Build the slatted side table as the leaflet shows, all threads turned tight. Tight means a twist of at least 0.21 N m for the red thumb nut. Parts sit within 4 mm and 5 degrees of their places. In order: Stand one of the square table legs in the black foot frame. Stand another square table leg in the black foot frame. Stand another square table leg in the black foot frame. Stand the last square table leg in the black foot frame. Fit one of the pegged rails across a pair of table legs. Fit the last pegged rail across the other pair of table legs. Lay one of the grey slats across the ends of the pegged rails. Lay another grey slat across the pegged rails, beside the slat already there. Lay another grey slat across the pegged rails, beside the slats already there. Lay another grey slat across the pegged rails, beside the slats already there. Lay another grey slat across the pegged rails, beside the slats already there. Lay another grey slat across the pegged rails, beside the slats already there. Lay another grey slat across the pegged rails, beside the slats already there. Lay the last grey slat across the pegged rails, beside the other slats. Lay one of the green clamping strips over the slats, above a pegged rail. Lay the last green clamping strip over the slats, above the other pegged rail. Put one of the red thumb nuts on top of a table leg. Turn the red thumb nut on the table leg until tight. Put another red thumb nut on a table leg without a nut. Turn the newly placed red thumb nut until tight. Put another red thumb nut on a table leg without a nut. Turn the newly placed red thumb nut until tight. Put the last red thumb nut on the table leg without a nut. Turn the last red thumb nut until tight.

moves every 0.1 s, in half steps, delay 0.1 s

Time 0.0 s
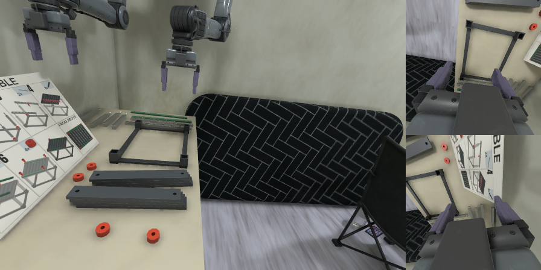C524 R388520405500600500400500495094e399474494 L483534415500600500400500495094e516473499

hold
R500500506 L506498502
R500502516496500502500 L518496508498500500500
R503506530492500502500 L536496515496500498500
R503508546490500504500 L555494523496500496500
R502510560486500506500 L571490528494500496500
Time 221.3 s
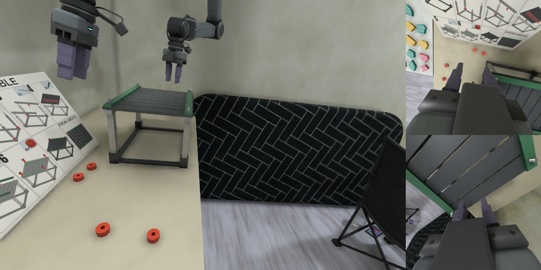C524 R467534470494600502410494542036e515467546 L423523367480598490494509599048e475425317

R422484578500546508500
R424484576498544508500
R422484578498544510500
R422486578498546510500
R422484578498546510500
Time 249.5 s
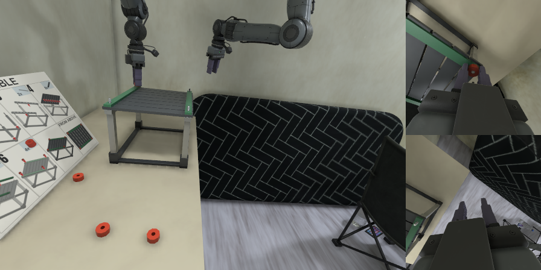C524 R515523519492598520567490574036e584474444 L430542467500600500458500591026e426424410

L500500500500526500500
L500500500500508500500
hold
L499500501500496500500
L500500500500480500500
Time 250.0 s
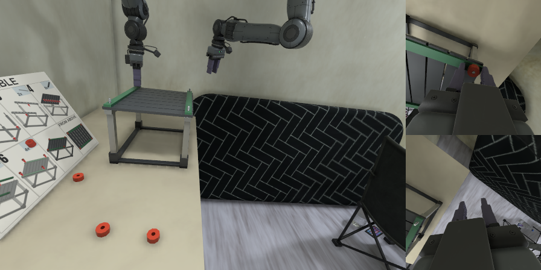C524 R515523519492598520567490574036e584474444 L430542467500600500475500597039e426422412

L500500500500460500500
L500500500500432500500
L500500500500408500500
L501500499500396500500
L500502500500390500500
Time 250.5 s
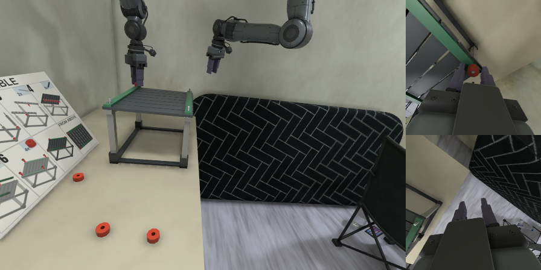C524 R515523519492598520567490574036e584474444 L430542467500600500424500566039e426426409

L500502500500390500500
L500500500500390500500
L500500500500390500500
L500500500500390500500
L500500500500392500500
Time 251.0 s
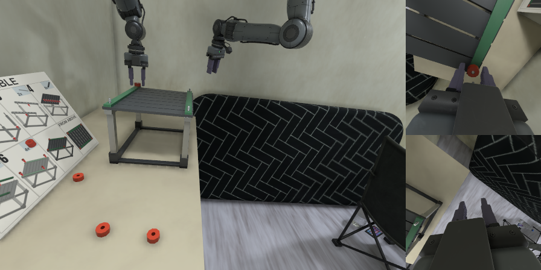C524 R515523519492598520567490574036e584474444 L430542467500600500406500467039e427434404

L500500500500390500500
L500500500499390501500
L500500500500390500500
L501500501500390500500
L500502500500390500500
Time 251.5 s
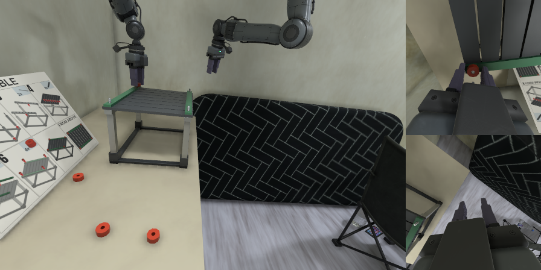C524 R515523519492598520567490574036e584474444 L430542466500600500482500402039e429441400

L501500501500392500500
L500500500500390500500
L500500500500390500500
L500502500500392500500
L500500500500392500500
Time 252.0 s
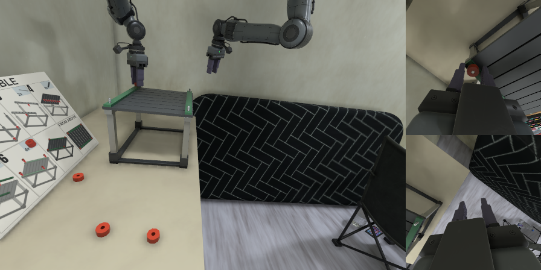C524 R515523519492598520567490574036e584474444 L430542467500600500576500435039e434448396

L500500500500390500500
L500500500500390500500e518518493
L500500500500390500500
L501500501500390500500
L503502500500390500500
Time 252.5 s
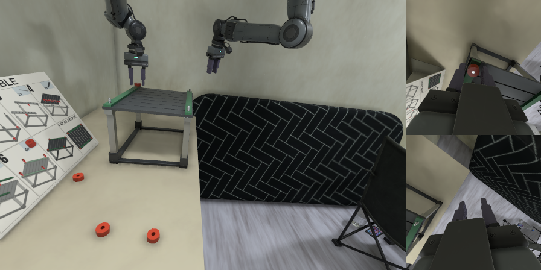C524 R515523519492598520567490574036e584474444 L430542467500600500594500534039e439453394

L500500500500392500500
L499500501500392500500
L500500500500390500500
L501500499499390501500
L500500500499394501500
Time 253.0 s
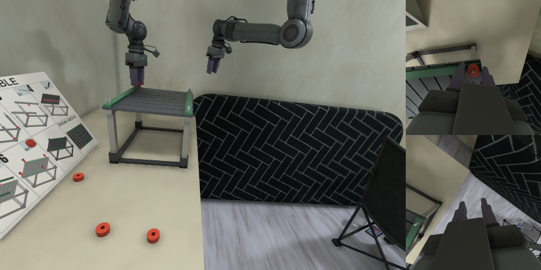C524 R515523519492598520567490574036e584474444 L430542467500600500516500599039e449461391

L500500500501400501500e537520488
L500500500501422501500
L500500500500450500500
L501500501500474500500
L500500500501492501482
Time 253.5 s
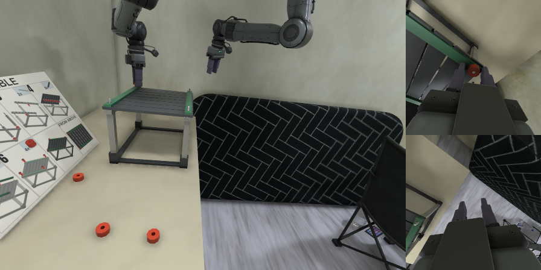C524 R515523519492598520567490574036e584474444 L430542467501600500446501584039e458466388

hold
hold
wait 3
L500500500500500500492
hold
hold
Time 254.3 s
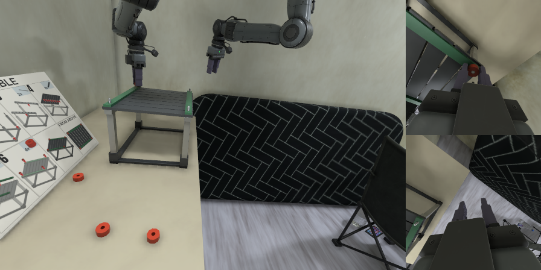C524 R515523519492598520567490574036e584474444 L430542467500600500445500584027e458466388

L500500500500520500500
L500500500500542500500
L499500501500570500500
L499500501500596500500e456478514
L500500500500608500500
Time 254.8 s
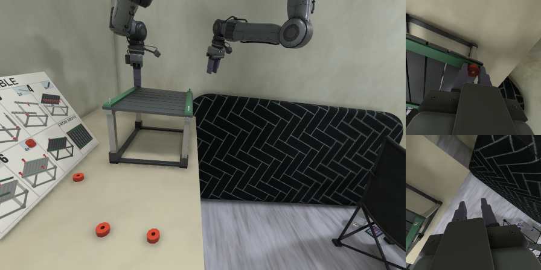C524 R515523519492598520567490574036e584474444 L430542467500600500484500599027e455465389

L500500500500610500500
L500500500500610500500
L500500500500610500500
L500500500500612500500
L500500500500612500500
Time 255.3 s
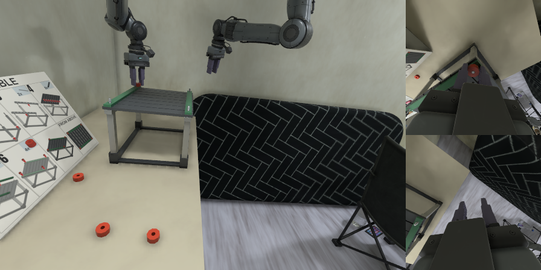C524 R515523519492598520567490574036e584474444 L430542467500600500578500563027e444457392

L500500500500612500500
L500500500500610500500
L500500500500610500500
L500500500500612500500
L500500500500612500500
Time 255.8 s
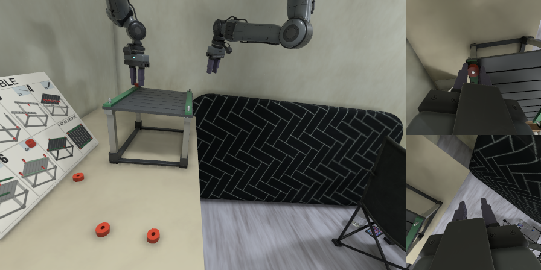C524 R515523519492598520567490574036e584474444 L430542467500600500593500462027e436451395

L501500499500612500500
L501500499500612500500
L500500500499612499500
L500500500497612500500
L501500499499612501500
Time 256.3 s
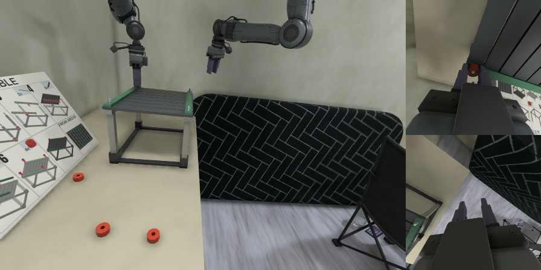C524 R515523519492598520567490574036e584474444 L430542467500600500511500401027e431444398

L501500499500610500500
L501500499500610500500
L500500500499612501500
L500500500499612501500e492468523
L500500500500606500500
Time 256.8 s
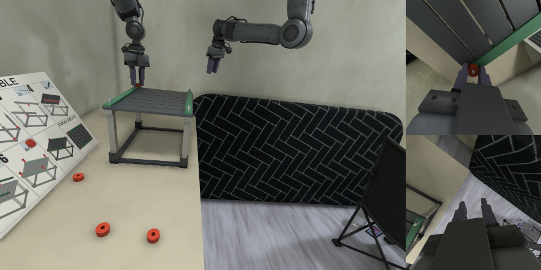C524 R515523519492598520567490574036e584474444 L430542467500600500418500442027e428437402

L500500500500600500500
L501500499500586500500
L501500499500576500500
L500500500500570500500
L501500499500564500500
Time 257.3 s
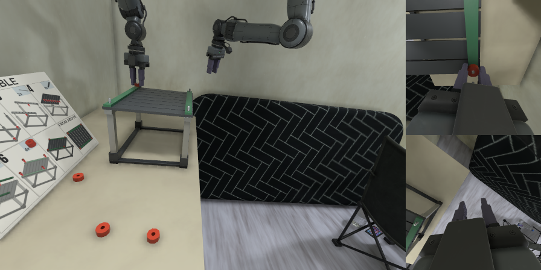C524 R515523519492598520567490574036e584474444 L430542467500600500403500523027e426430406

L500500497500548500500
L500500497500530500500
L500500497500524500500
L500500497499522501500
L501500499500492500500
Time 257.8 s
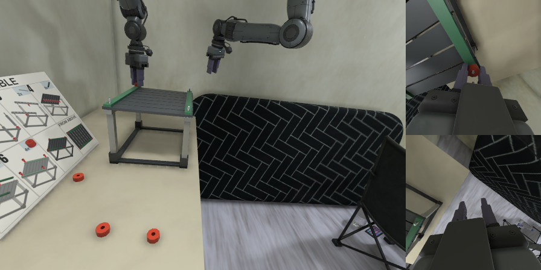C524 R515523519492598520567490574036e584474444 L430542467500600500417500556027e426427408

hold
hold
hold
hold
L500500500500508500500
L500500500500520500500
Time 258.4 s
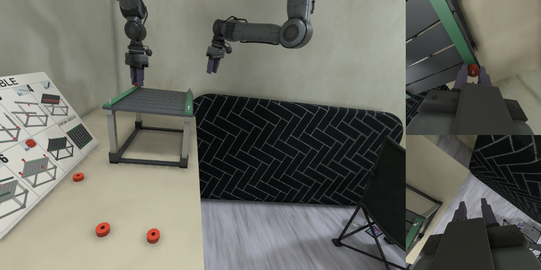C524 R515523519492598520567490574036e584474444 L430542467500600500415500553027e426428408

L501500499500538500500
L501500499500552500500
L500500500500558500500
L501500501500556500500
L503500500500544500500
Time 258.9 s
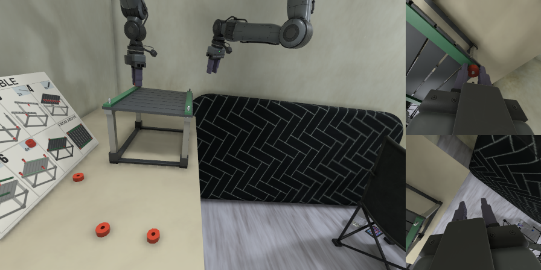C524 R515523519492598520567490574036e584474444 L430542467500600500444500583027e426425410

L501500499500530500513
L501500499500516500500
hold
hold
hold
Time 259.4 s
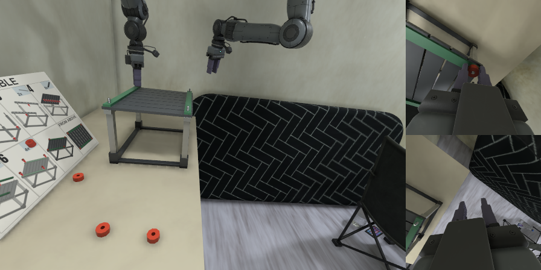C524 R515523519492598520567490574036e584474444 L430542467500600500459500591029e426423411

hold
hold
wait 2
L500494500
L500488500
L498480496500498500500
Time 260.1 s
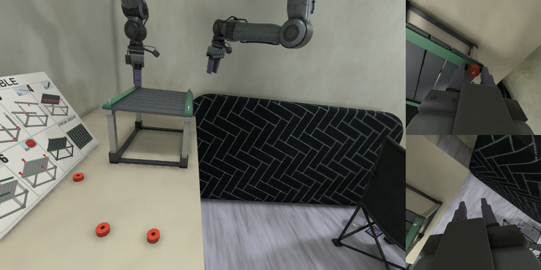C524 R515523519492598520567490574036e584474444 L430542467500600500460500592039e426423411

L498476484499494499503
L495476468500484500500
L495480448500474500500
L491486425500464500500
L490494410500456500500
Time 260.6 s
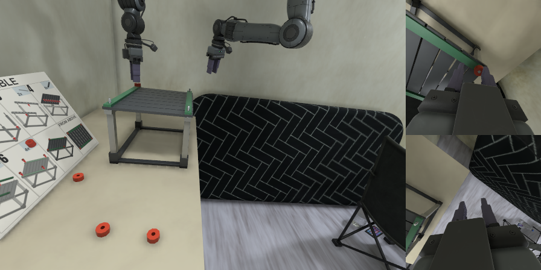C524 R515523519492598520567490574036e584474444 L429536460500600500449500586042e418418404

L489500398499452499500
L489502396499450499500
L489500396500450500500
L489500396500450500500
L488502397499450499500
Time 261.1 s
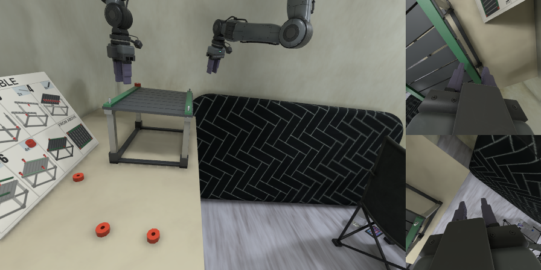C524 R515523519492598520567490574036e584474444 L426535432500600500416500555042e407418378

L488502397499450499500
L489500396500450500500
L489500398500450500500
L489502398500450500500
L489504398499450501500
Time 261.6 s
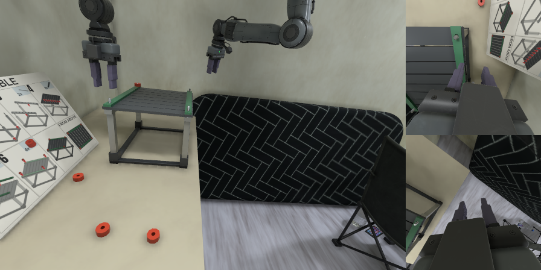C524 R515523519492598520567490574036e584474444 L423535404501600500400501509042e404417350

L489512398499452499500
L490524407500454500500
L490542418500460500500
L493560432500468500500e512512479
L495576448500474500500
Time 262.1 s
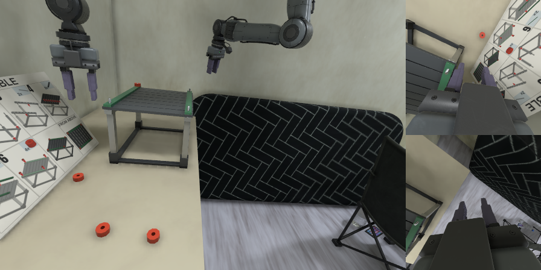C524 R515523519492598520567490574036e584474444 L420541377501600500406501465042e409415328

L496588460500480500500
L497598469500486500500
L498596476501488501500
L498586482501490501500
L498572484500492500500
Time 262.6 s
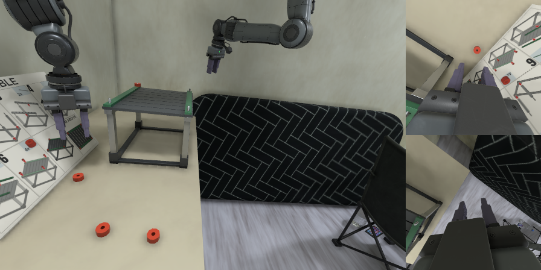C524 R515523519492598520567490574036e584474444 L419565367501600500414501448042e413428333

L498550490
L498530493499498501500
L498514496
hold
L500500500
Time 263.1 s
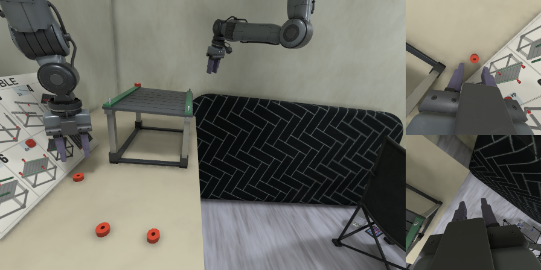C524 R515523519492598520567490574036e584474444 L419578364500600500417500445042e416437338

hold
hold
L500510500
L499524499
L499540499
L498550496
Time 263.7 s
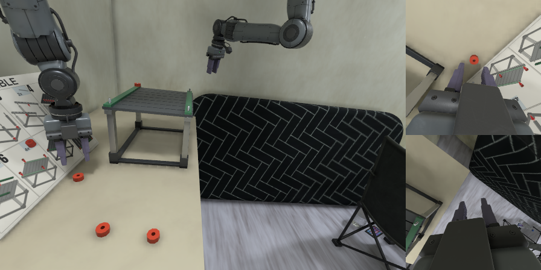C524 R515523519492598520567490574036e584474444 L418582364500600500417500445042e417439339

L499550499
L499544499
L499534499
L500524500
L500514500
